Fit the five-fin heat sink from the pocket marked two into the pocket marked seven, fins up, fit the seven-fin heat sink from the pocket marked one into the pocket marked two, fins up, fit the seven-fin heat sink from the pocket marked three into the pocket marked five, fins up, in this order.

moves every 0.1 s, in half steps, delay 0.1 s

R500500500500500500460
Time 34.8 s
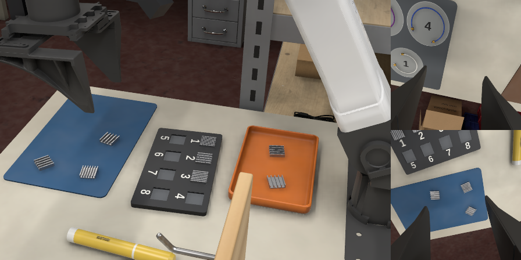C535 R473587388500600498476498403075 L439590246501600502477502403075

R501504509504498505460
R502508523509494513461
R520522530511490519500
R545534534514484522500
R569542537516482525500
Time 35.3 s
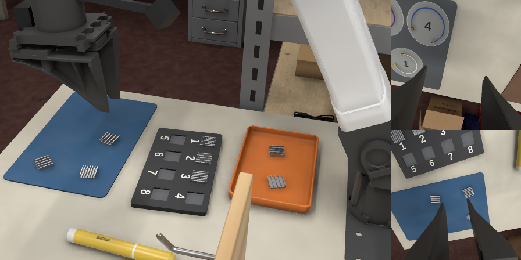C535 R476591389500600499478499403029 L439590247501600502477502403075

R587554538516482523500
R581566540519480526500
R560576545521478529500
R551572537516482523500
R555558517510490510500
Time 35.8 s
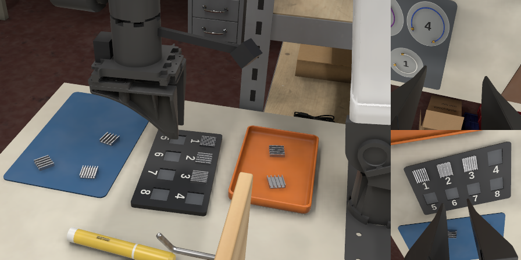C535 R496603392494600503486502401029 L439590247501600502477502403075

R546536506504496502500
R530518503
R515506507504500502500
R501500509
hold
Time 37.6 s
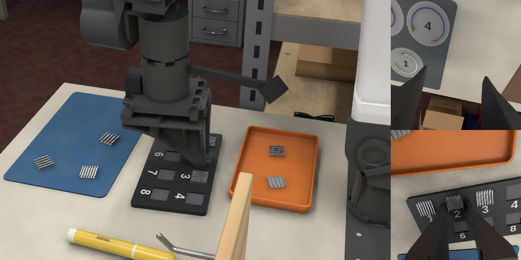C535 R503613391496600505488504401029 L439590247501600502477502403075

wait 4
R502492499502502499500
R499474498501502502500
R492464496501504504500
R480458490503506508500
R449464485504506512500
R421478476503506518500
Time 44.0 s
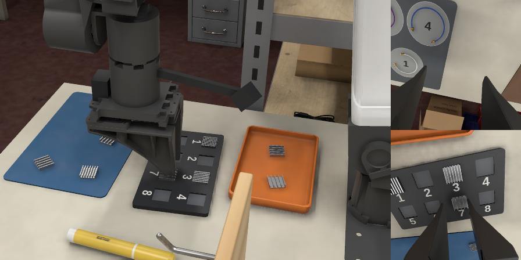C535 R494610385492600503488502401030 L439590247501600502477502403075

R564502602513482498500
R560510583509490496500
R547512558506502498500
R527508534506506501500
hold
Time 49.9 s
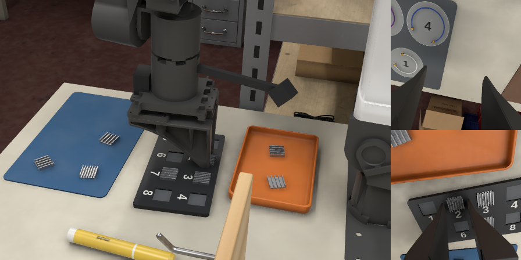C535 R504612391492600504487503401030 L439590247501600502477502403075

R502466496503502500500
R499462491504504499500
R492470479503506498500
R485484466503508493500
R472494458503508498500
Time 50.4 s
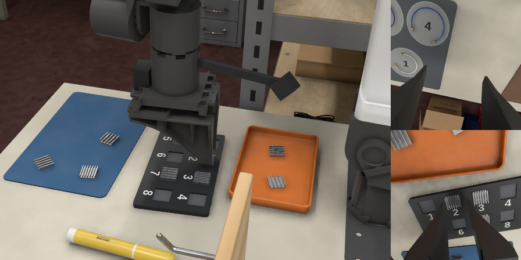C535 R505609389493600504486503401030 L439590247501600502477502403075

R463504460504510502500
R481518467503504498500
R501526477503500493500
R507524490503498493500
R509522496
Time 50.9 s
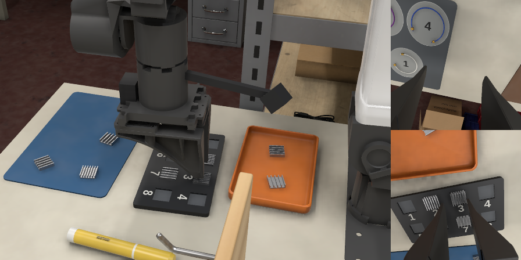C535 R502610382495600504486503401030 L439590247501600502477502403075

hold
hold
hold
R496518498504500502500
R490522497502502506500
R495522494502500503500
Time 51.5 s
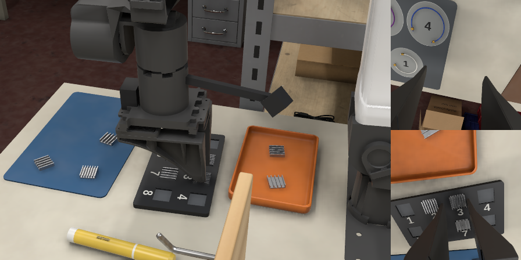C535 R503611382496600504487503401030 L439590247501600502477502403075

R503520493
R503514493502500499500
hold
R505512496
R505512496500502497486
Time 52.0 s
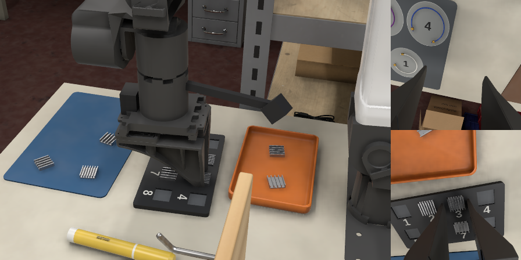C535 R502613381494600504487503401030 L439590247501600502477502403075

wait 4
R505512496500502497496
hold
hold
R503494498502500499500
R501476504501500502500
R497464520504496502500
R488458538506494505500
R468464565505490511500
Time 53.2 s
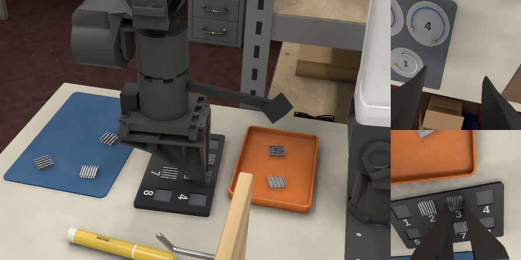C535 R503612382495600504488503401019 L439590247501600502477502403075

R447476590503490515500
R432488611504488519500
R427500614506486518500
R446512593504492512500
R468514565500500507500
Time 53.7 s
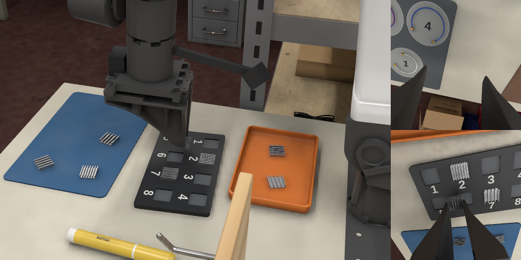C535 R495609398488599507488506401019 L439590247501600502477502403075

R483510537498504504500
R486506518
hold
hold
hold
R490506503
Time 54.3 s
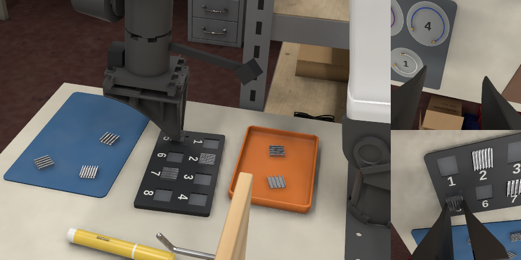C535 R494611403488599507486506401019 L439590247501600502477502403075

R496512501500500503500
R502516499498500501500
R508520494499500498500
R516526491495500494500
R520528490494500492500
R516524491
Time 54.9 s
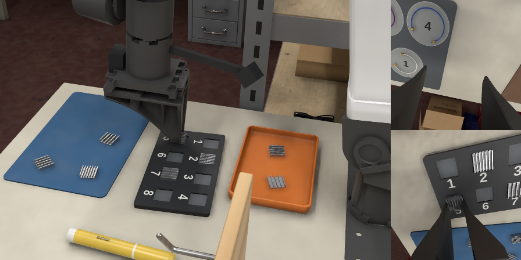C535 R495612403488599507486506401019 L439590247501600502477502403075

R514522492
hold
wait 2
R502500496500500500511
R498482497502500503500
R496480498
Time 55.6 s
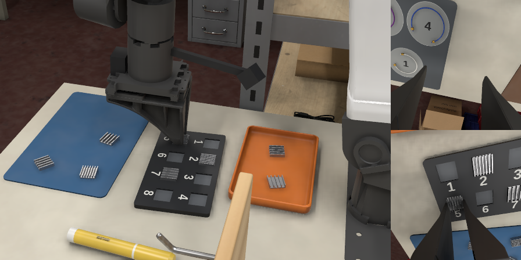C535 R495612403489599507486505401025 L439590247501600502477502403075

R496480498
R497482500501500504500
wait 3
R500474497501500502500
R505466494499500498500
R513446491498500497500
R521424488495500494500
R533394481495500489500
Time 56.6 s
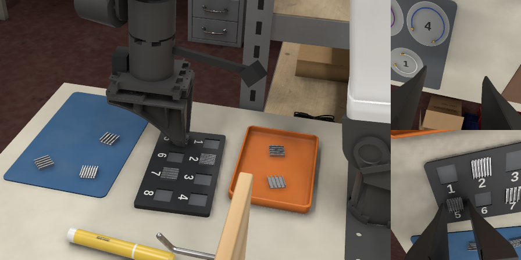C535 R497611402491599506487505401030 L439590247501600502477502403075

R540372476492500486500
R515376487498500497500
R487392499505500511500
R481426504505500514500
R484456502505500511500
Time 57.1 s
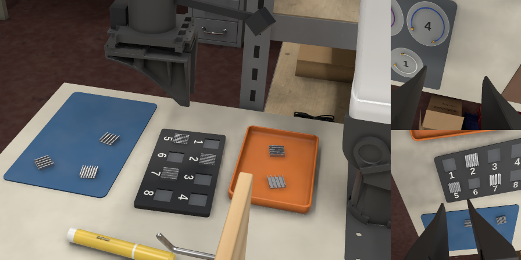C535 R497593402492600506487505401030 L439590247501600502477502403075

hold
hold
hold
hold
hold
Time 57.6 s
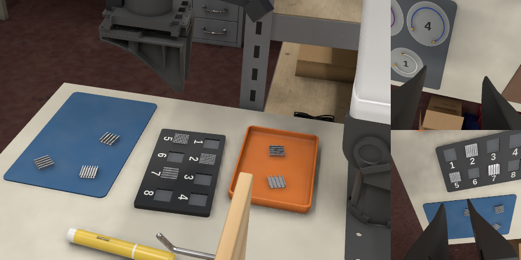C535 R496590402489599507487506401030 L439590247501600502477502403075

hold
hold
hold
hold
hold
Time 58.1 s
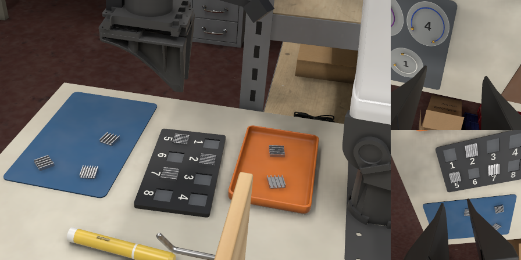C535 R496590402489599507487506401030 L439590247501600502477502403075

done
